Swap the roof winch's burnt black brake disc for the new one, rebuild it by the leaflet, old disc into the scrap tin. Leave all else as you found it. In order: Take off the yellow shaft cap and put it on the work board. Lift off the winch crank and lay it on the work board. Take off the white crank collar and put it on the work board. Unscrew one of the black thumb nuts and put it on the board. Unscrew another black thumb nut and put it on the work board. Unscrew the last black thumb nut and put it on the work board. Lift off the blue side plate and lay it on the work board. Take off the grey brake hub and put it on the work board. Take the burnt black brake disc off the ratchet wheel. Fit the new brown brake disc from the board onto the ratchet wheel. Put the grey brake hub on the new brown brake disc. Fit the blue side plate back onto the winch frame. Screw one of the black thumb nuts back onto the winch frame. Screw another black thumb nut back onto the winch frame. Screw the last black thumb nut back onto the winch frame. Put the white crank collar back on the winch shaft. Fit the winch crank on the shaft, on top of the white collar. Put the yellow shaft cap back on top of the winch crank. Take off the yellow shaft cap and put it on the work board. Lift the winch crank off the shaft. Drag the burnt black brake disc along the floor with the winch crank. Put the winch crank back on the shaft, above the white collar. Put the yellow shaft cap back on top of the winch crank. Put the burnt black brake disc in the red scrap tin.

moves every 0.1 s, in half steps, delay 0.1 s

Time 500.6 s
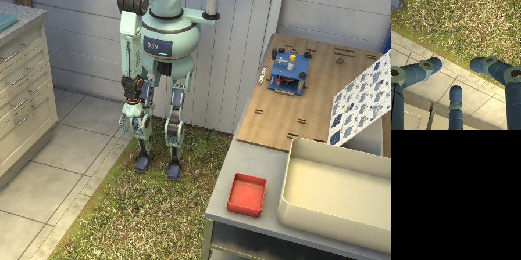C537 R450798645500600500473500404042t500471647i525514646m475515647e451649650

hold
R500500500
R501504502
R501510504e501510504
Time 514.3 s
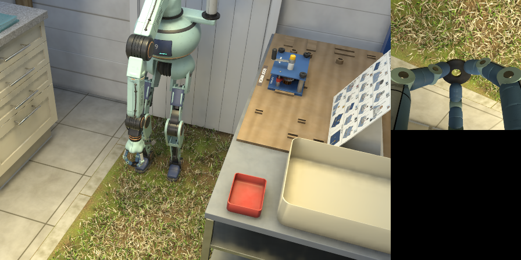C537 R452852649500600500471500404026t500482646i519510646m480512646e456703666

R501498502500500500500
hold
hold
R499496496
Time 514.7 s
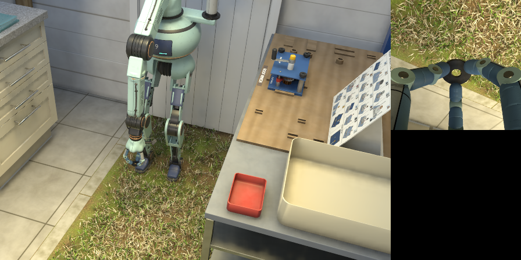C537 R452852650500600499471499404026t500482646i519510646m480512646e456704666

R496476491500496500500
R494450479500492500500
R489422466500488500500
R486402460502486499500
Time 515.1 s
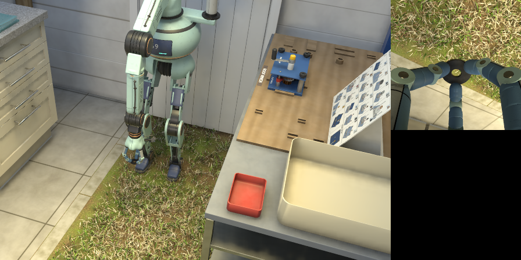C537 R451844647500600499475499403026t500482646i519510646m480512646e455698662

R485392457502486499500
R486386454502484499500
R486386454502482499500
R484384455502482499500
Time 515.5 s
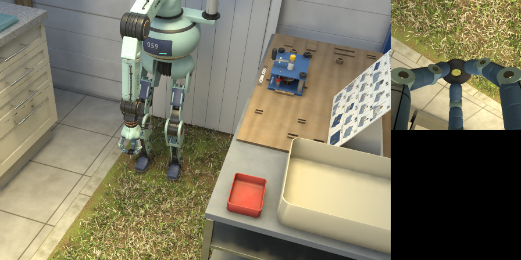C537 R448821638500600499486499401025t500482646i519510646m480512646e452676653

R485384457502484499500
R486386458502484499500
R486384460502484499500
R486384460502484499500
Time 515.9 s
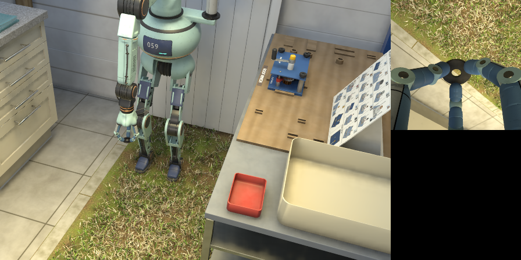C537 R445796629500600500499500400025t500482646i519510646m480512646e451652650

R488382459500482500500
R490384463500482500500
R489384466502484499500
R489386466502484499500
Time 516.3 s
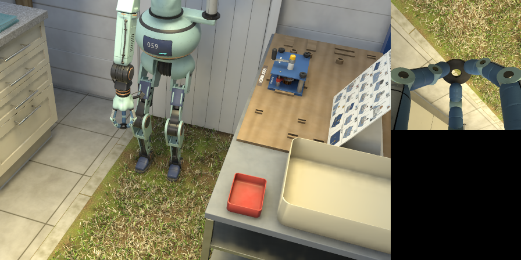C537 R442773622500600499511499401025t500482646i519510646m480512646e451629652

R488384464502484499500
R488382464502484499500
R488384464500484500500
R488386464500484500500
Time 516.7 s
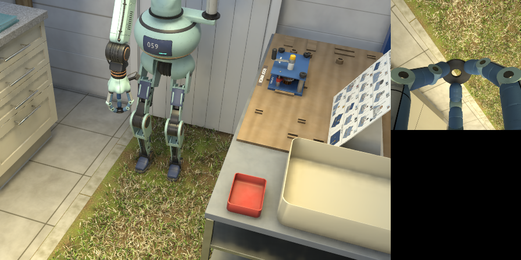C537 R440748614500600500523500403025t500482646i519510646m480512646e453611658

R488382464502482499500
R489386466502484499500
R489388466500484500500
R490398470500486500500
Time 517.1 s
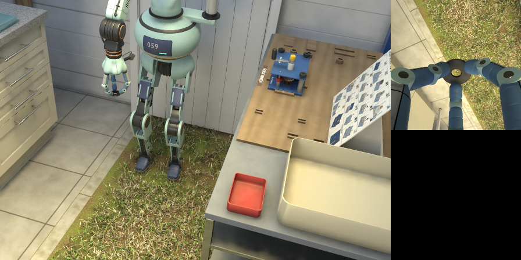C537 R437720606500600500536500407026t500482646i519510646m480512646e455598666

R493422477502490499500
R495448483502492499500
R496476491
hold
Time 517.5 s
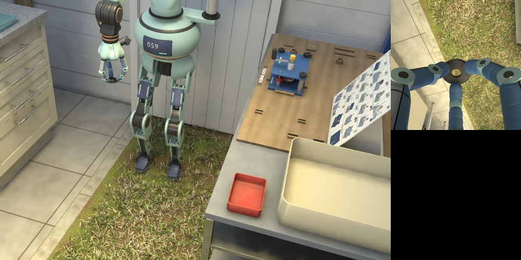C537 R436704602500600500543500410025t500482646i519510646m480512646e456592670

R500500500
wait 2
B504500503
B510499509
B518497516
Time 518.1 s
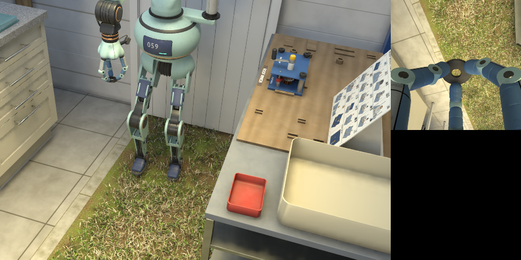C537 R436704601500600500544500410025t500482646i519510646m480512646e456592669

B525496522
B533496527
B539496533
B545495538
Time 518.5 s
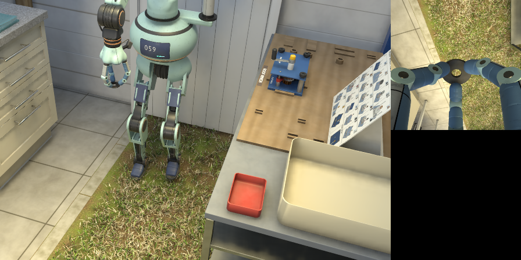C537 R440704589500600500549500413025t500482646i519510646m480512646e456592659

B550495543
B556494548
B560494551
B564494554
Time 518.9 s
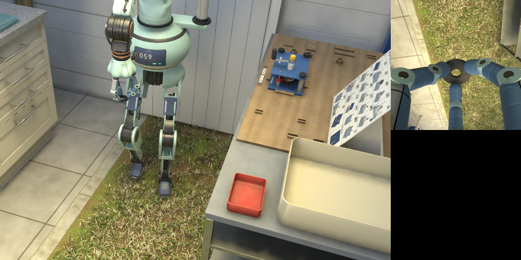C537 R450704569500600500558500419025t500482646i519510646m480512646e459592636

B567494557
B568494558
B570494560
B571494560
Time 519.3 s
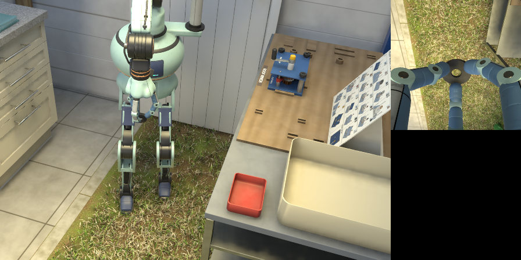C537 R469704540500600501571500430025t500482646i519510646m480512646e466592607

B571494561
B570494560
B569493559
B567493557
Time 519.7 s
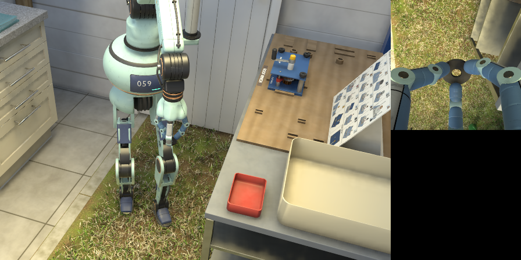C537 R498704509500600501584500446025t500482646i519510646m480512646e480592578

B563494554
B559495551
R501498504498500499500 B556495548
B551495544
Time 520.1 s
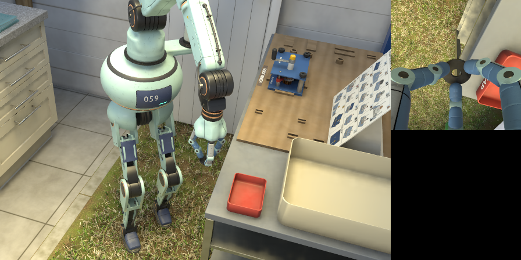C537 R526704490500600501592500460025t500482646i519510646m480512646e497592555

B544495538
B539495533
B532496527
B525497522
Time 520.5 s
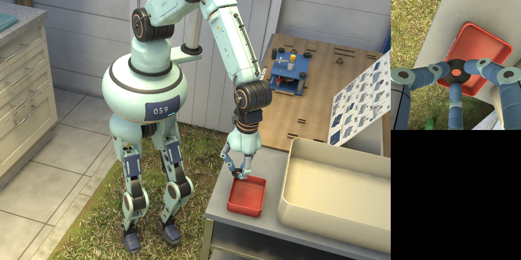C537 R546704479500600500596500471026t500482646i519510646m480512646e511592540

B517497515
B510498508
hold
hold
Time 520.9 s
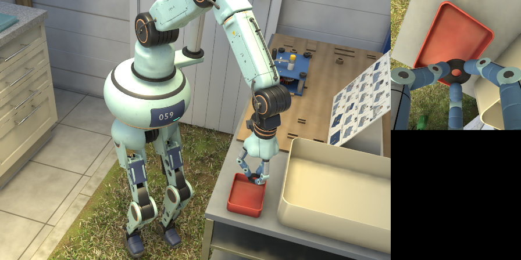C537 R557704474500600500597500476025t500482646i519510646m480512646e517592534

hold
hold
hold
R495524497
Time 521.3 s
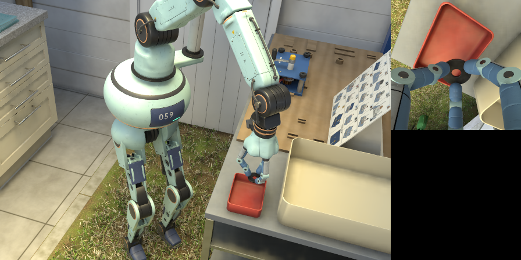C537 R557704475500600500597500476025t500482646i519510646m480512646e517592534

R492548498
R492560498
R497558498
R498556499
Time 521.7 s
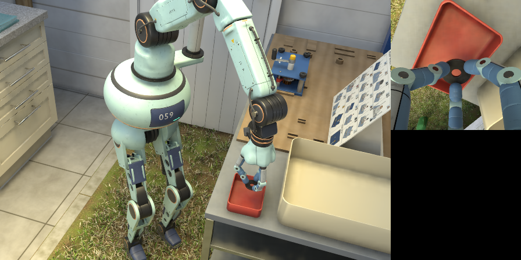C537 R556712474500600500597500476025t500482646i519510646m480512646e518596531

R500552500
R500538500
R500522500
R500512500
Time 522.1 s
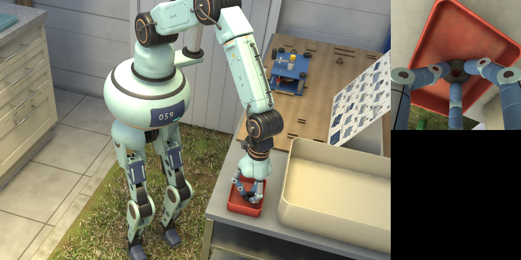C537 R556723474500600500597500476025t500482646i519510646m480512646e520602528

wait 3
Rt500506497i489495495m512493495
Rt500498499i497499498m504498498
Rt500493501i503503500m499501500
Rt500492502i504504501m498502501
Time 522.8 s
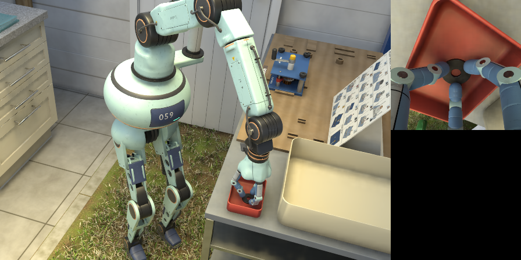C537 R556725474500600500597500476026t500482645i519509646m480511646e521603527

Rt500493501
hold
Rt500499500
hold
Rt500501500
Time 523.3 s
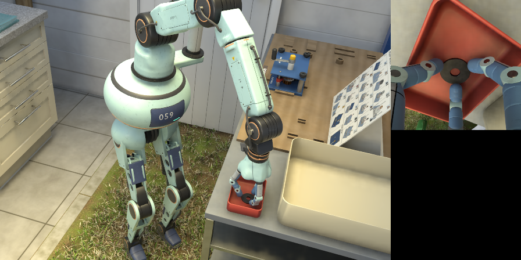C537 R556725474500600500597500476036t500474647i522513647m478513647e521603527

hold
R500496500
R500484500
R500468500
R500456500
R500452500
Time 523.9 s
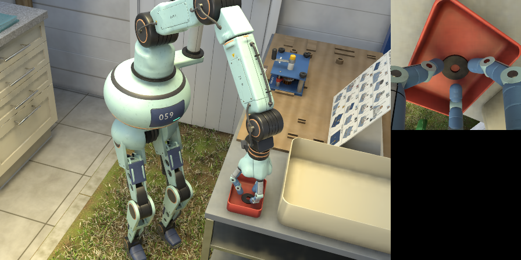C537 R556721474500600500597500476036t500474646i522513647m478513647e520601528

R500458500
R500470500
R500484500
R500494500
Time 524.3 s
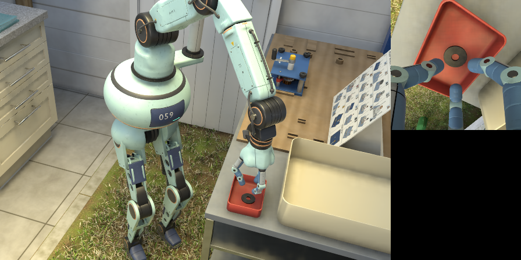C537 R556713474500600500597500476036t500474646i522513647m478513647e518596531

hold
hold
R490486513t500488500i510506500m490506500
R481470526t500477500i520511500m480511500
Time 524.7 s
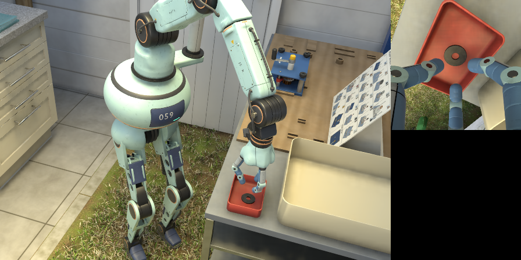C537 R555711474500600500597500476036t500474646i523513647m478513647e518595531

R474454538
R470448545
R468446549
R469448547
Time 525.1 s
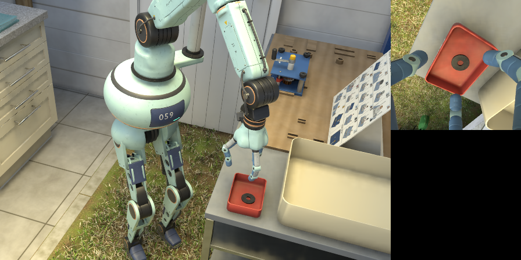C537 R550701483500600499597499476079t500452646i541523647m459523647e513585538

R475458537
R482470524
R490484513
hold
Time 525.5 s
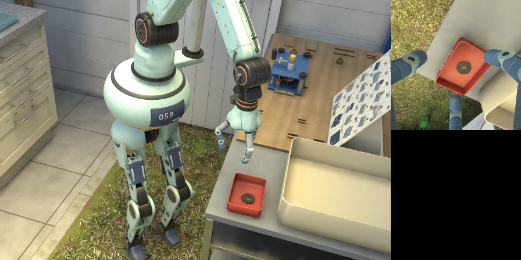C537 R545693490500600499597499476081t500451646i542524647m458524647e508576547

hold
hold
hold
hold
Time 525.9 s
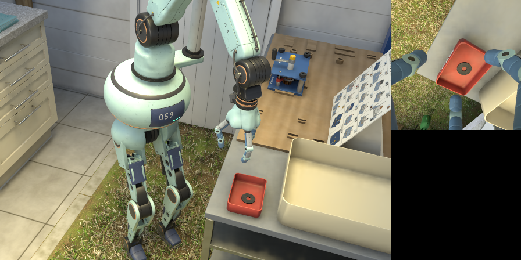C537 R544693490500600500597500476081t500451646i542524647m458524647e507576547

hold
hold
hold
hold
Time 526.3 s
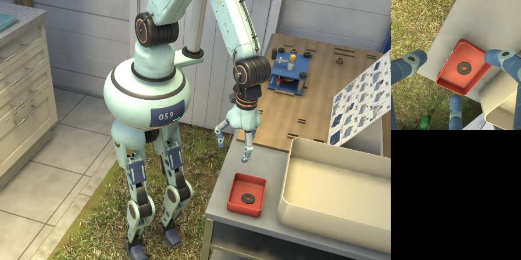C537 R544693490500600500597500476081t500451646i542524647m458524647e507576547

hold
hold
hold
hold
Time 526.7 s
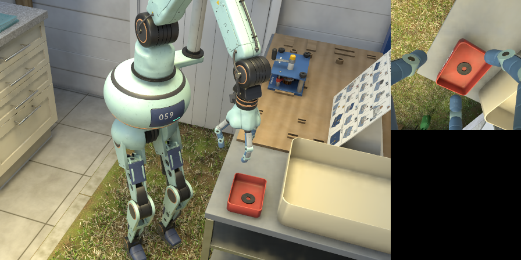C537 R544693490500600500597500476081t500451646i542524647m458524647e508576547

done
